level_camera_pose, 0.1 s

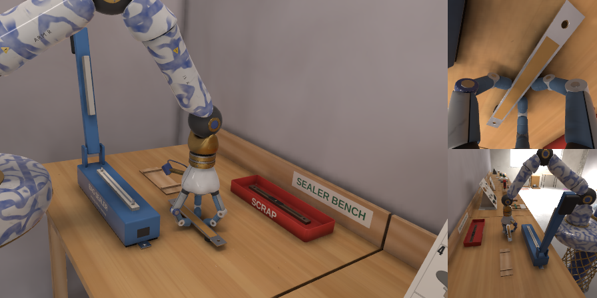R -21 483 828, 0 100 0, 82 1 57, 34, tips 0 -27 133, 20 13 133, -20 12 133. Base. Camera 490, 3 33 94, 100 -9 0
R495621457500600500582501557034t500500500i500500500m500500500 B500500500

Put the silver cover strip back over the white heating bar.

R495621457500600500582501557016t500506498i495496497m503498497
